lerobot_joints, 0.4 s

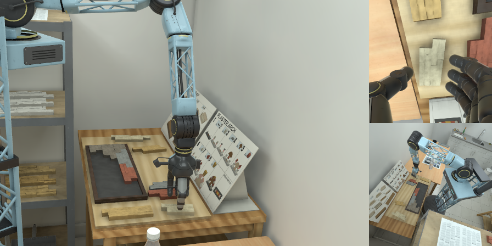R joints 32 79 -25 99 -100 -24 13, 415 -475 72, 0 0 -100, 65 76 0, 66, tips 0 -45 176, 30 43 178, 0 44 178, -30 44 178. Torso joints 885. Camera -619 -1417 870, 69 63 -34, 69 -72 8
{"j1.pos": 32.4, "j2.pos": 78.5, "j3.pos": -24.6, "j4.pos": 98.5, "j5.pos": -99.5, "j6.pos": -24.3, "j7.pos": 13.2, "grip.pos": 43, "thumb_x.pos": 0.0, "thumb_y.pos": -45.2, "thumb_z.pos": 175.8, "index_x.pos": 30.3, "index_y.pos": 43.0, "index_z.pos": 178.1, "middle_x.pos": 0.0, "middle_y.pos": 43.9, "middle_z.pos": 178.0, "ring_x.pos": -30.3, "ring_y.pos": 43.5, "ring_z.pos": 178.2, "t1.pos": 884.8}

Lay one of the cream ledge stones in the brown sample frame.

{"j1.pos": 32.7, "j2.pos": 80.6, "j3.pos": -24.1, "j4.pos": 96.7, "j5.pos": -98.8, "j6.pos": -23.9, "j7.pos": 13.0, "grip.pos": 41, "thumb_x.pos": 0.0, "thumb_y.pos": -43.2, "thumb_z.pos": 175.8, "index_x.pos": 30.3, "index_y.pos": 41.0, "index_z.pos": 178.1, "middle_x.pos": 0.0, "middle_y.pos": 41.9, "middle_z.pos": 178.0, "ring_x.pos": -30.3, "ring_y.pos": 41.5, "ring_z.pos": 178.1, "t1.pos": 884.8}
